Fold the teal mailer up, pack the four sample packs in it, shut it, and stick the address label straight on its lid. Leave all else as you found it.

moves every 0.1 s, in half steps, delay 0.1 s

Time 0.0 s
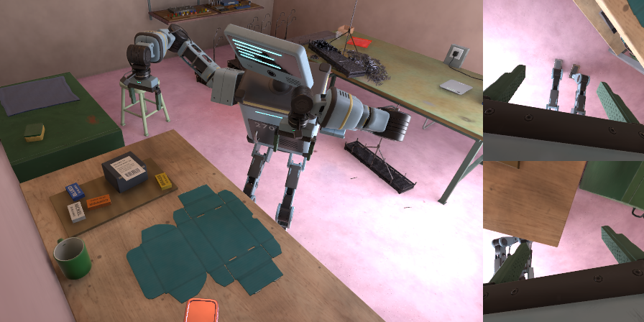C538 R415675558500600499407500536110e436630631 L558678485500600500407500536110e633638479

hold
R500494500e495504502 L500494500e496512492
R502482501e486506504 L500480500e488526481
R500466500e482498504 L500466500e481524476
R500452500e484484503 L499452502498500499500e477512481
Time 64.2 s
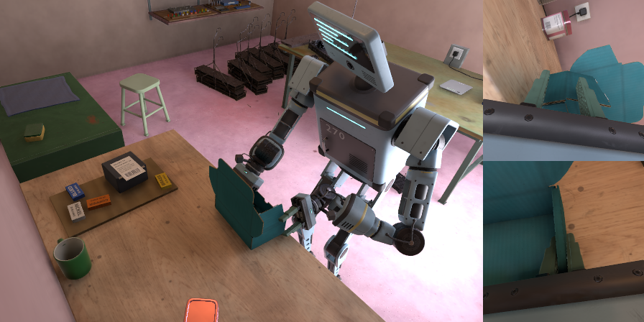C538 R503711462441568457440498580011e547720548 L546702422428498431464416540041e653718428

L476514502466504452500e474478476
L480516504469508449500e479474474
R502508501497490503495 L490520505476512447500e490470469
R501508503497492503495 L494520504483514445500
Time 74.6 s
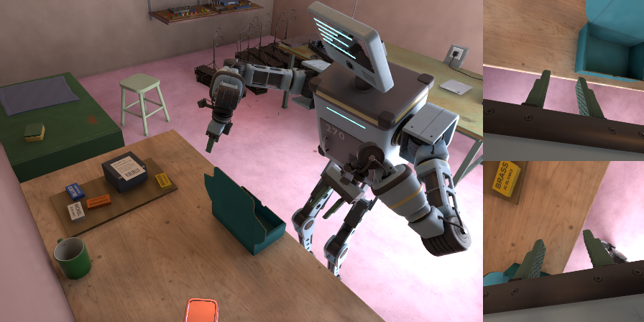C538 R487679498476597508532500595059e504640570 L570679419447582477442485580040e654676398

hold
B500499501
B500497502
B501495505
R499500502 B501492508
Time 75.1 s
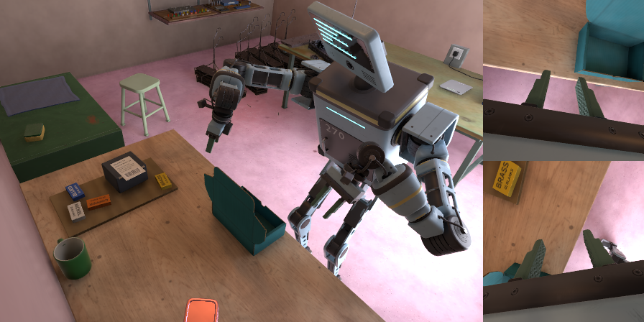C538 R486679498475597508531500595059e503640570 L570679419447582477442485580040e654676399

B501488511
B501485513
B502483516
B503481518
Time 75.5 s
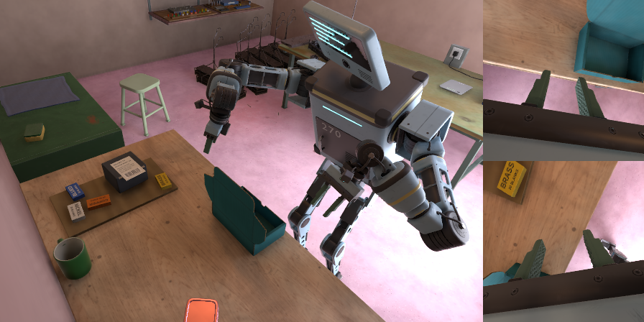C538 R484679497475597507527500596059e498640569 L571679421448582475439485577040e655676404

B503478521
B503476523
B503473525
B503471527
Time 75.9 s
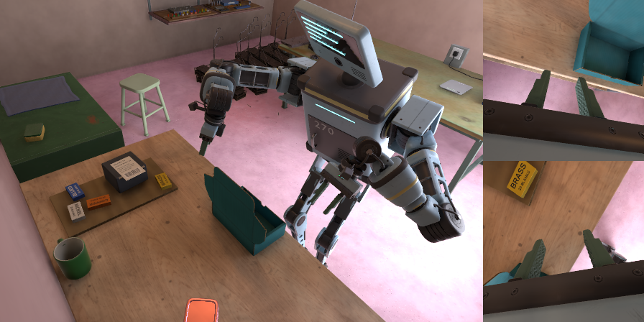C538 R479679493475597505520500598059e488640566 L571679424450582471433485573040e656676413

B504469529
B504468531
B505466532
B505465533
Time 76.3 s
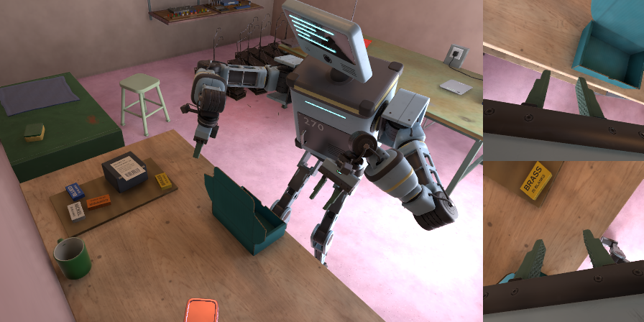C538 R473679489474597503511500599059e476640562 L571679428453582467427485567040e657676424

B505464534
B505462536
B505461537
B505461537
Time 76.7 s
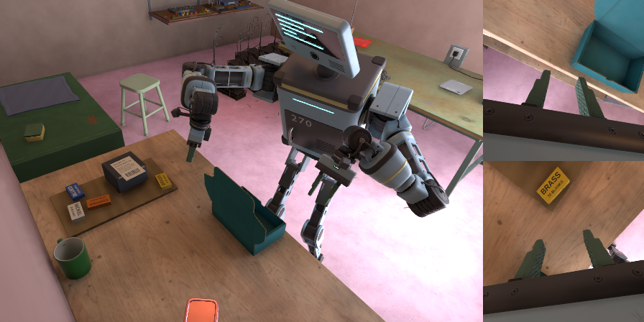C538 R467679482474597500501500600059e462640556 L571679433457582462420485558040e657676438

B505461537
B506460538
B506460538
B506460538
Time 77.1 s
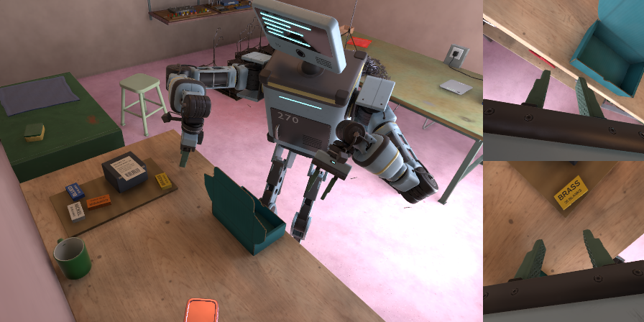C538 R461679475474597497489500599059e448640547 L570679438462582457414485549040e655676453

B505461537
B505461536
B505462535
B505464535
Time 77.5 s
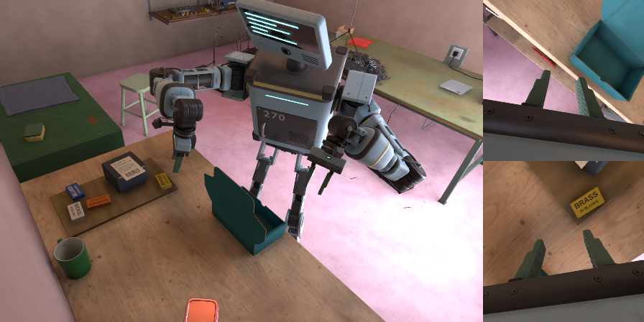C538 R456679468475597494479500598059e435640538 L569679442466582453409485539040e651676467

B505465534
B504466532
B504468530
B504470529
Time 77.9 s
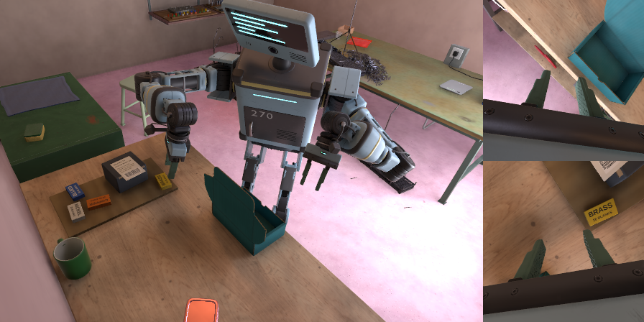C538 R453679461476597492469500595059e425640528 L567679446471582450406485530040e647676479

B504471527
L501500498 B503473525
B503476523
B502479520
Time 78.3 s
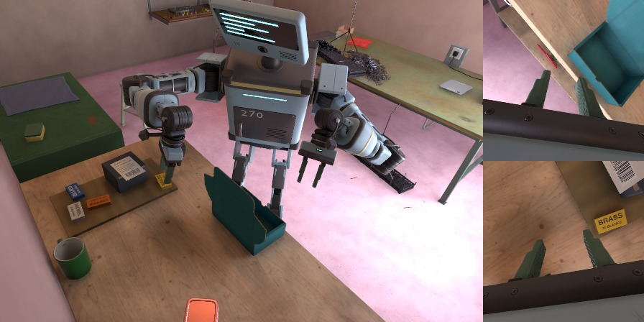C538 R450679455476597490462500592059e417640520 L565679449475582448404485523040e643676488

B502481518
B502483516
B502486513
B501489510
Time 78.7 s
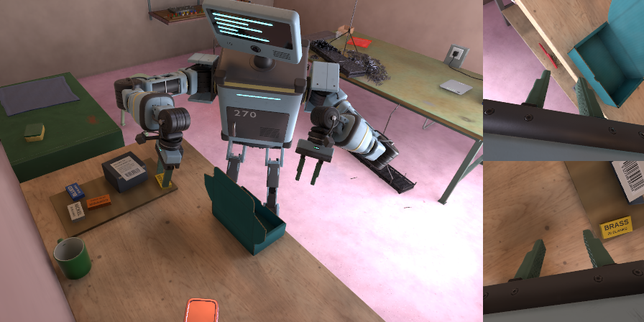C538 R449679451477597489457500590059e413640515 L564679451478582447403485518040e640676493

B501492508
B501495505
hold
hold
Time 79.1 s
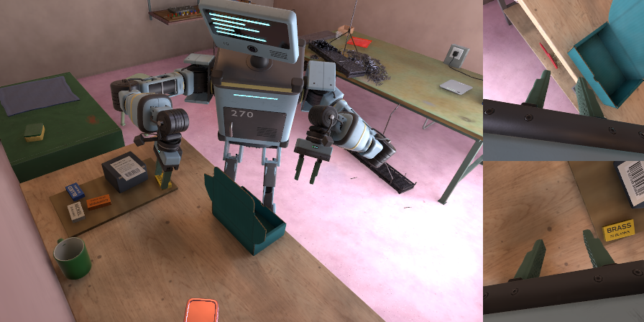C538 R449679449477597489456500590059e411640513 L564679451479582447402485517040e639676495

hold
hold
hold
R482506502
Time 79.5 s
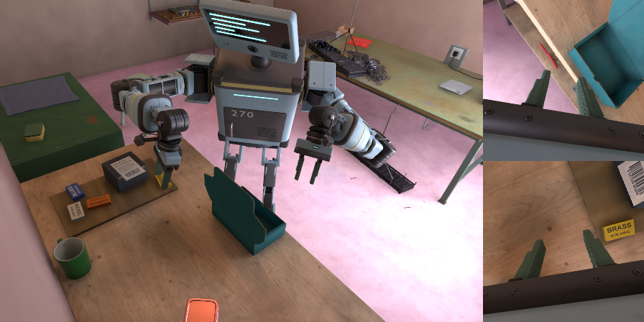C538 R449679450477597489456500590059e412640513 L564679451479582447403485517040e639676495

R461514503
R430524508
R405530512
R386536512
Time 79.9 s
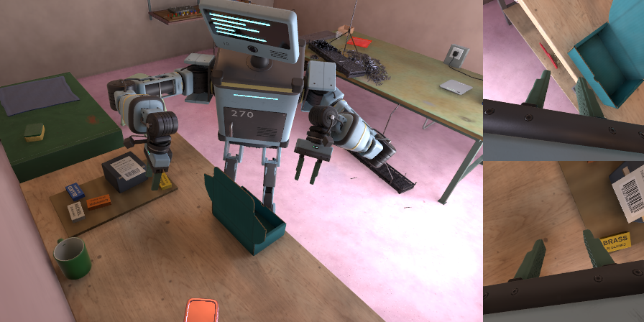C538 R435684451477597489456500590059e404643520 L564679451478582447403485517040e639676495

R381538514e453516558
R381536514e460510554
R385532513
R394528512
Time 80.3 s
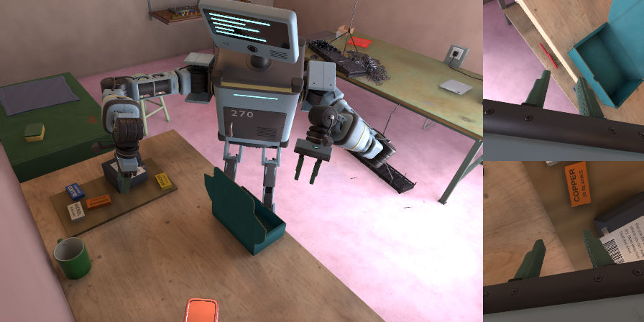C538 R410691453477597489456500590059e395647531 L564679451478582447403485517040e639675495

R408522511
R434512509
R458506505
R480500502
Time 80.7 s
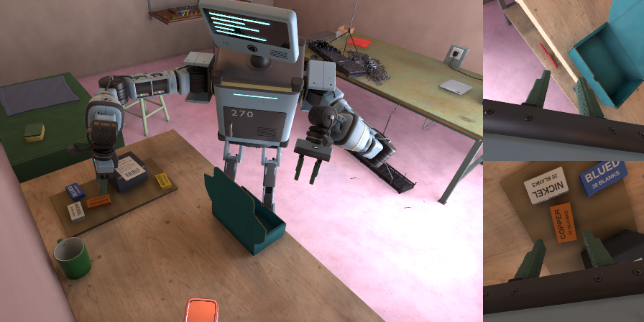C538 R395695455477597489456500590059e392649537 L564679451479582447402485517040e639676495

hold
hold
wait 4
R502500501
hold
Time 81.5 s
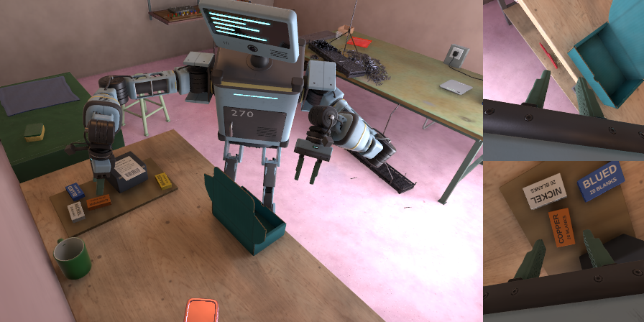C538 R394695455477597488456500590059e392649537 L564679451479582447402485517040e639676495

hold
hold
R497512497
R493526496
R487544494
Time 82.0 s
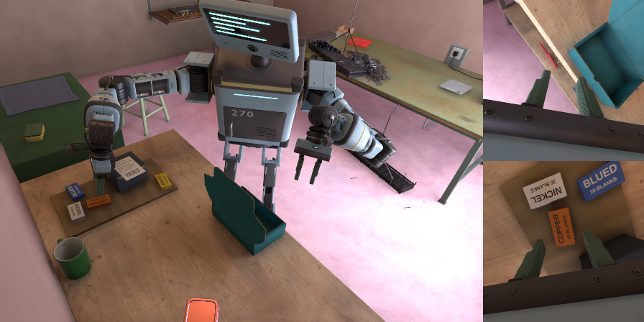C538 R394696455477597488456500590059e392650537 L564679451479582447403485517040e639676495

R484556492
R486560493e502514494
R487556494499498502500e502512494
R491544495
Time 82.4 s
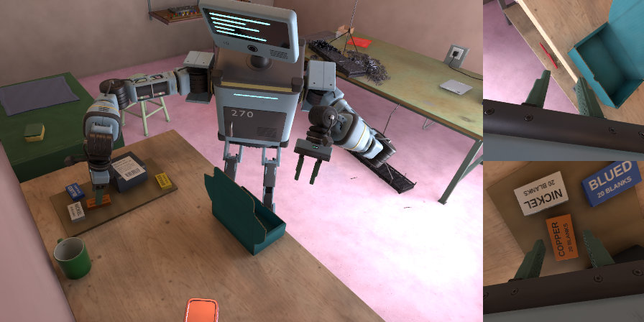C538 R391708453477597489456500590059e393653536 L564679451479582447402485517040e639676495

R492532497500500500500
R496520499
R496516501502500501477
hold
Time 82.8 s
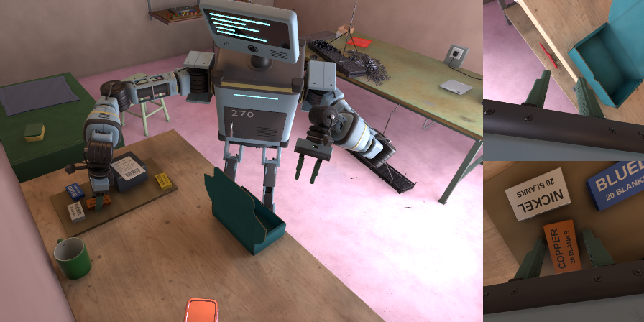C538 R390712452477597487456501590059e393654535 L564679452478582447403485517040e639676495

hold
hold
hold
hold
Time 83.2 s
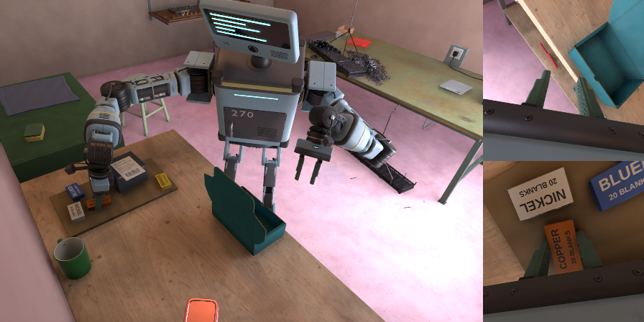C538 R390712452477597487455501589040e393654535 L565679451478582447403485517040e639676495

R496502505504500501495
R497484503
R501452498
R509420492
R513406492
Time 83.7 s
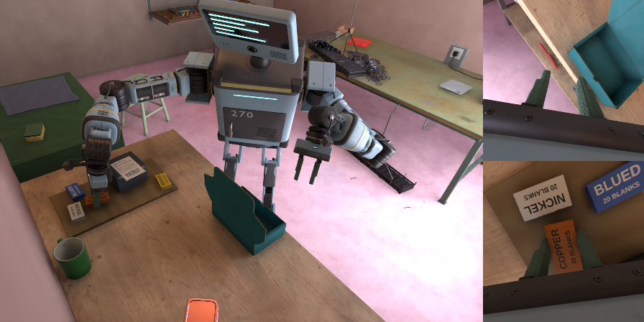C538 R390703452477597489455500589039e393652535 L564679451479582447402485517040e639676495

R517406493e507462492
R532416498e507464492
R555430506500498500500e506470496
R585448517500496500500
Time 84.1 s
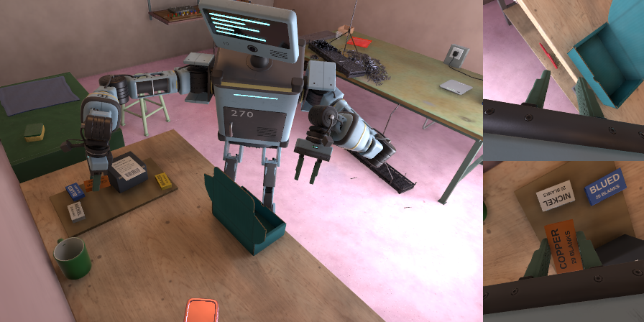C538 R398685452477597488455500589039e395645533 L564679451479582447402485517040e639676495

R607458522501494498500
R620478526501492498500
R624484526500492500500e513490479
R626492528500492500500e521488469
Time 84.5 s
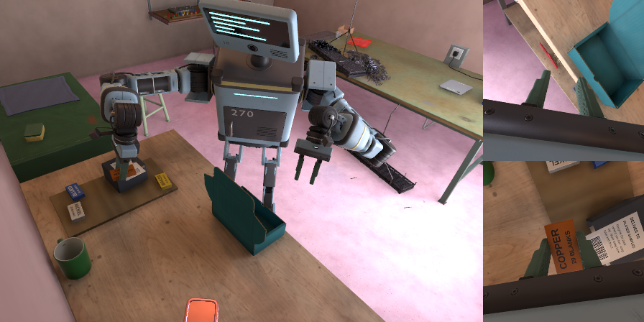C538 R422679457477596487450500586039e397642530 L564679451479582447402485517040e639676495

R627496529501492498500e524490466
R629498530501492498500e534488457
R629502530501492498500e540486452
R627502529501492498500e546472452
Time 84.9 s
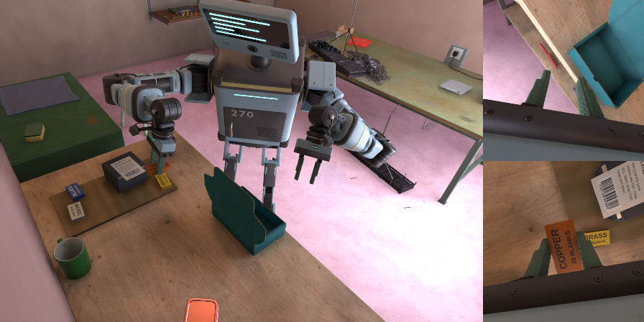C538 R449679464478596485445500583039e403640521 L564679451479582447402485517040e639676495

R626504528501492498500e556474447
R624514528500492500500e564484444
R620530526500492500500e569502441
R613542522501492498500e572510444
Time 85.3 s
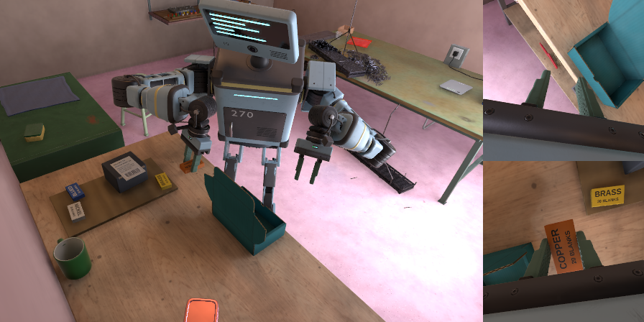C538 R476682470479596484440500580039e417636509 L564679451479582447402485517040e639676495

R607550514501494498500e575516448
R596542486501496498500e580516451
R586534458500496500500e583516456
R577522431e584510463
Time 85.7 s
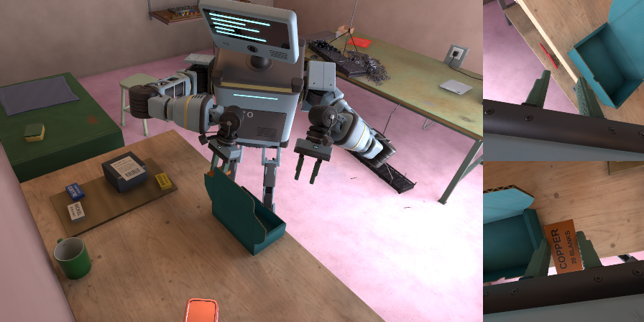C538 R497691468479597484437499578039e434640498 L564679451479582447402485517040e639676495

R570510414
R564508406
R563508403
R559506408
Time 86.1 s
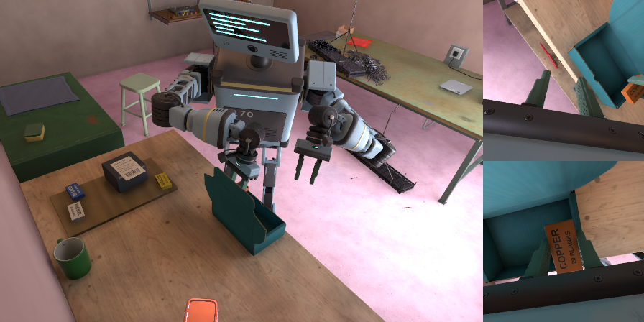C538 R512693449480597485437499578039e455642492 L564679451479582447402485517040e639676495

R555508415
R545518425
R535530434
R521548450
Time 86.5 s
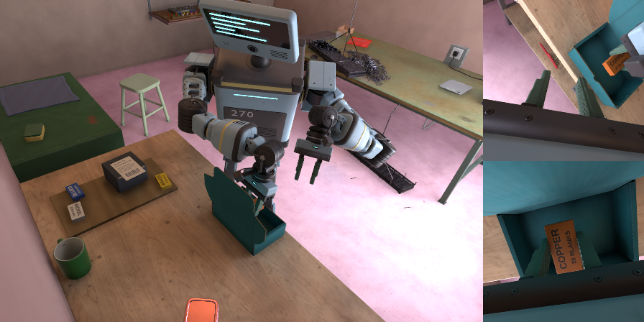C538 R523698433480597485437499578039e475646492 L564679451479582447402485517040e639676495

R507560468
R498564482
R495556490
R496542494
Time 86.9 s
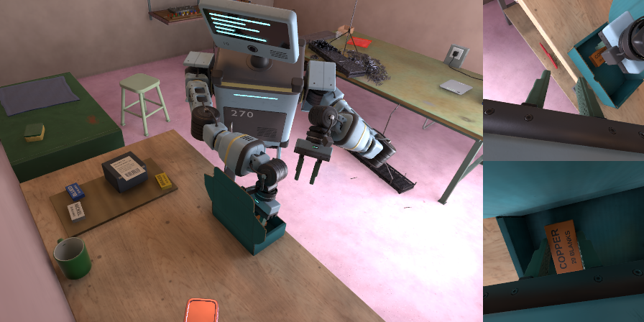C538 R524711428480597484437500578039e481654492 L564679451479582447402485517040e639676495

R498528499
R500516500
R498508499500500500515
R498504499
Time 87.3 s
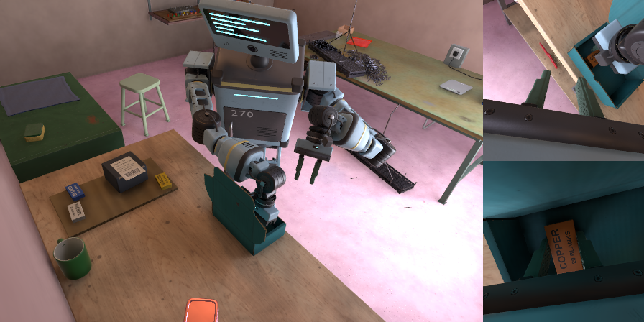C538 R523714428480597484437500577046e482656493 L564679451479582447403485517040e639676495

hold
hold
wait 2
R502486501
R504466501
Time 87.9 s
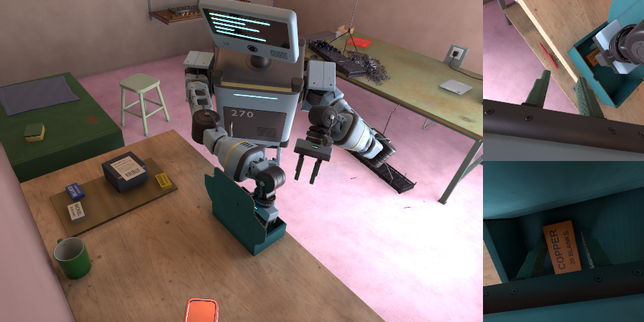C538 R524714428480597484437500577054e481656493 L564679451479582447402485517040e639676495

R505436504
R504418508
R493416521e467448497
R480428540
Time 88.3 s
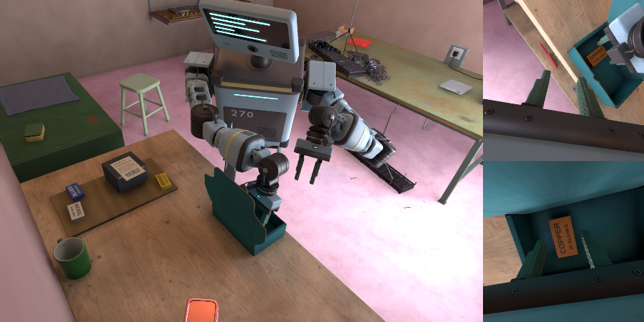C538 R524698430480597483437500577054e478647492 L564679451479582447403485517040e639676495

R463452557
R453474569
R445488580
R437490592e392488514
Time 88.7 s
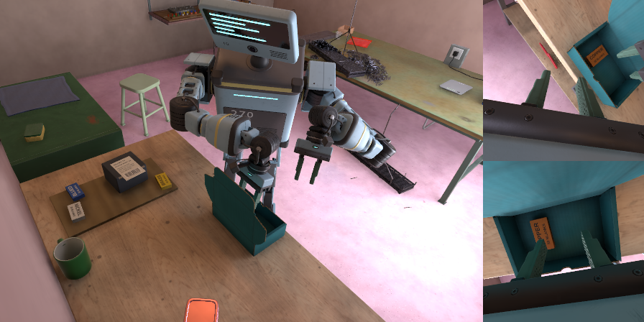C538 R514691444480597483437500577054e459643492 L564679451478582447403485517040e639676495

R427492602e389490521
R423492607e393492529
R422492604503502499500e398474539
R415490593503508499500e406464546
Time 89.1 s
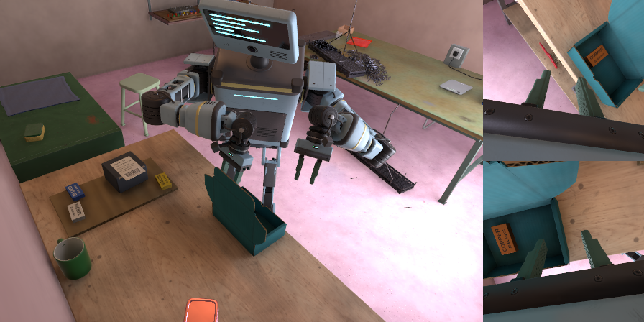C538 R498689466480596483437501577054e436639498 L564679451478582447403485517040e639676495

R405488573502520501500
R393486541502534501500
R381482514502546501500e418482561
R372482496504556501500e425474565
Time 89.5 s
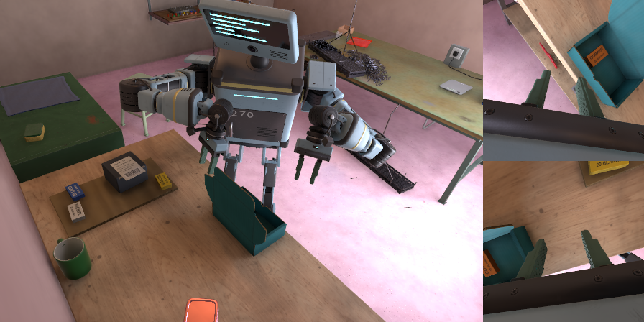C538 R476686476477597488456501590054e416635510 L564679451478582447403485517040e639676495

R370484489502560501500e434486562
R370492485502562501500e440504558
R368498484501562503500e448512554
R366498484499560502500e455512550
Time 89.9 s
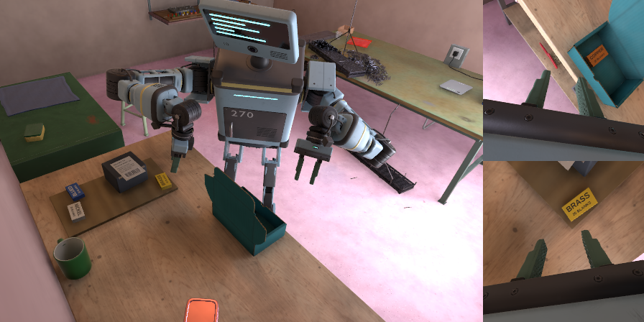C538 R448683473475597500500500600054e403634523 L564679451479582447403485517040e639676495

R368500484499560502503e463512546
R368500484499560502500e472512539
R368502484499560502500e480510527
R368502484501558503500e485506520
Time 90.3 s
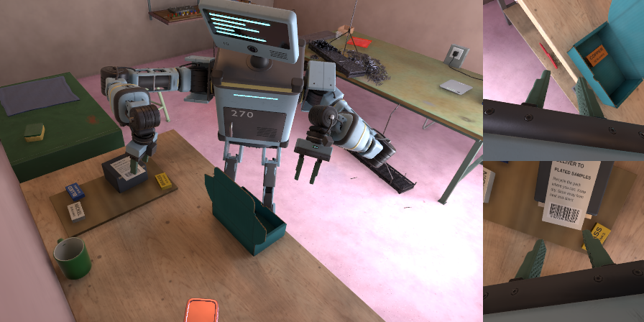C538 R419683469477597511544500590057e397637531 L564679451479582447403485517040e639676495

R370502485499556502500
R378506486499546502500
R384512486499534502500
R393520484499518502500
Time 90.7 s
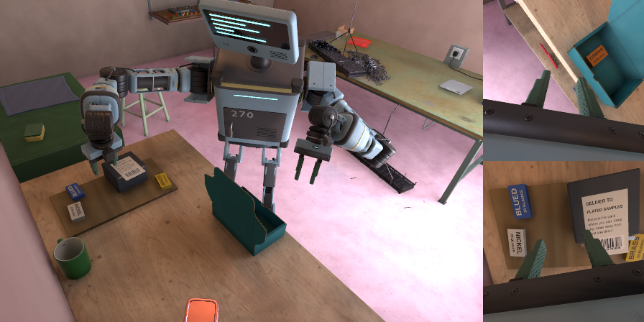C538 R393684466483597519572499569057e396639532 L564679451479582447402485517040e639676495

R403526486499506502500
R412526487e511506480
R424524487
R444516489
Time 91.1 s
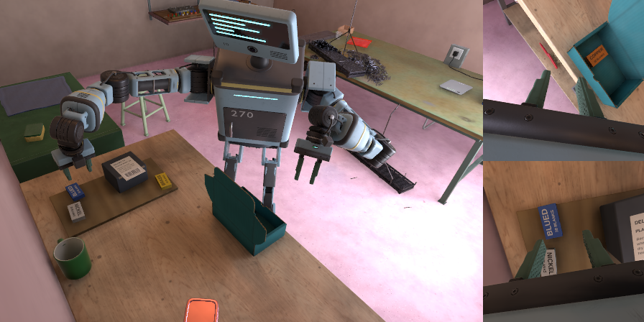C538 R373690464484597520575499566057e398641528 L564679451479582447403485517040e639676495

R467512491
R487504494499498502500
hold
R501500498
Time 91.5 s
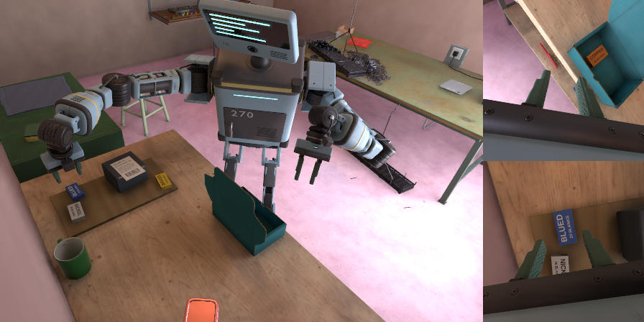C538 R369691463483597519575500567057e399642526 L564679451479582447402485517040e639676495

hold
hold
R502512501
R501526503
R499544504500502500500
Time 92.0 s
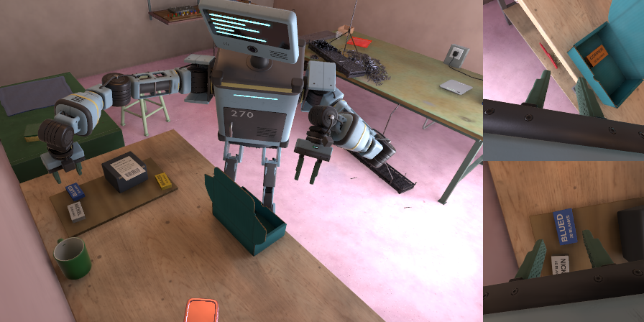C538 R369693463483597519574500567057e399643527 L564679451479582447403485517040e639676495

R496556505
R496560507500502500500
R496558507500502500500
R496546507
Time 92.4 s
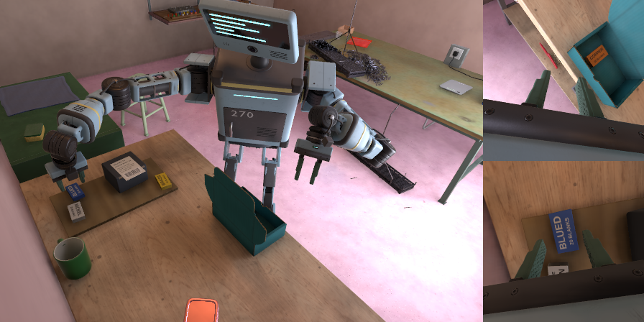C538 R368705464483597520575500566057e398649527 L564679451479582447402485517040e639676495

R496532505
R497516501
R499508502
R500502500
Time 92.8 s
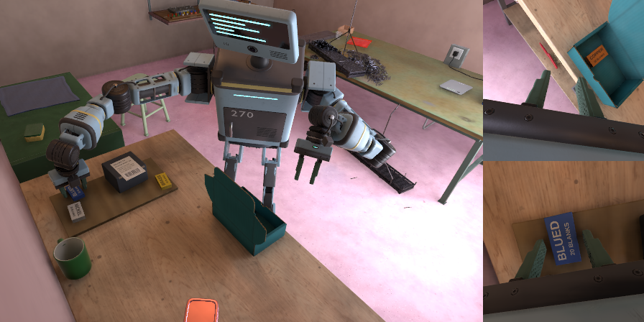C538 R367711465483597520576500565057e397651528 L564679451479582447402485517040e639676495

hold
R500500500500500500479
hold
hold
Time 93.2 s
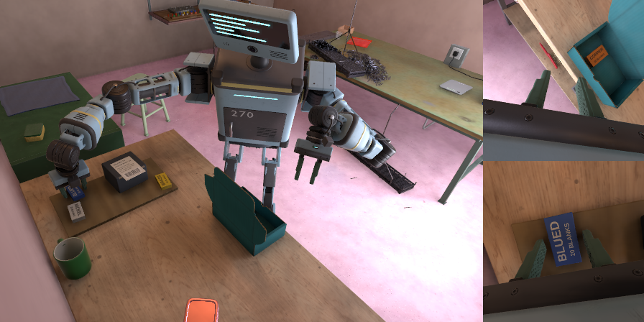C538 R367711465483597520576500565048e397651528 L564679451479582447402485517040e639676495

hold
hold
R500500500500500500495
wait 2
R501486498e503486499
R504468495
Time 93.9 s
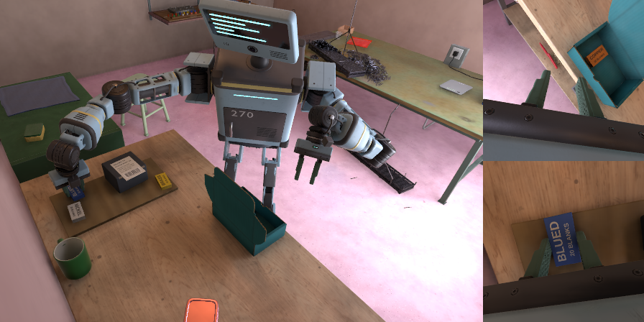C538 R367710465483597520576500565039e397650528 L564679451479582447402485517040e639676495

R511444491
R518428489500496500500
R537418491500488500500
R558420497500480500500
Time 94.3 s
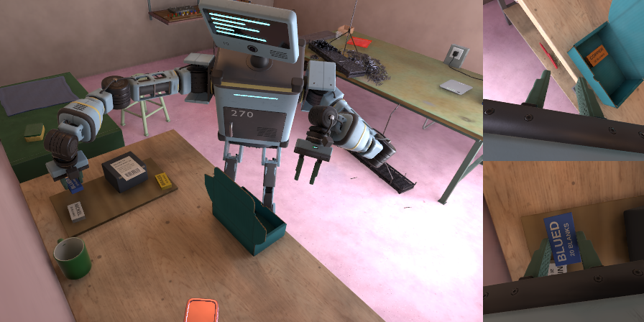C538 R372696463482597518573500569039e397644528 L564679451479582447402485517040e639676495

R582428503500470500500
R599436507501462498500e490466524
R611446509501458498500
R619458509503458499500
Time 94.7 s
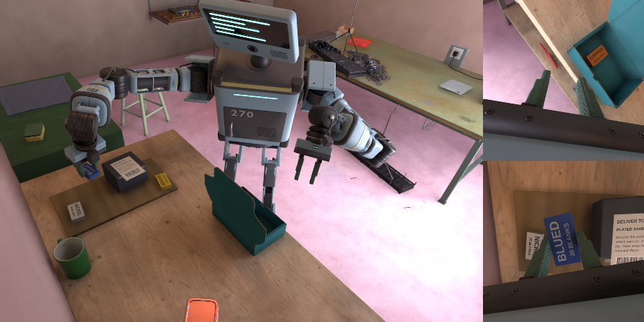C538 R392682464477597513552501585039e395637533 L564679451479582447403485517040e639676495

R623474511503458499500
R628488510501456498500e508490490
R630496511501456498500e515490480
R630500511501456498500e522488472
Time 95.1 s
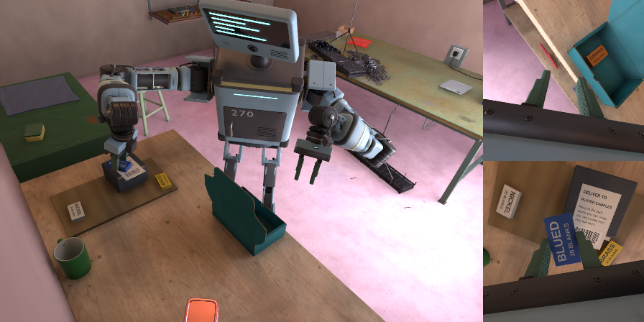C538 R418678467474596505523501597039e397635531 L564679451479582447403485517040e639675495

R631502511501456496500e526490467
R632500509501458496500e533486459
R631502511501458498500e542486451
R631500511501456498500e547486449
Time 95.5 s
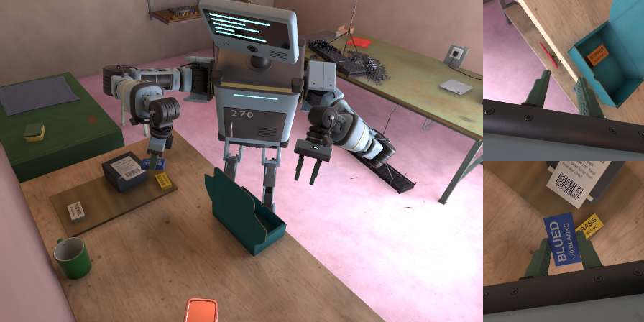C538 R446678469474596497491501600039e404632523 L564679451479582447402485517040e639676495

R629510513501456498500e552492446
R626516509501456498500e559494444
R621532510501456498500e564500444
R619542509501458498500e569506446
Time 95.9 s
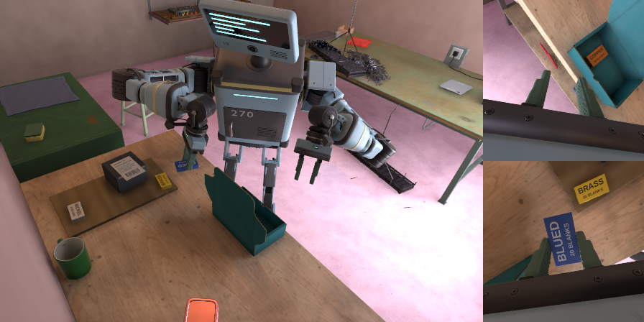C538 R473682472476597489459500591039e417631511 L564679451479582447402485517040e639676495

R612544500500462500500
R603540484500468500500
R588534458501478498500
R577524436499488497500
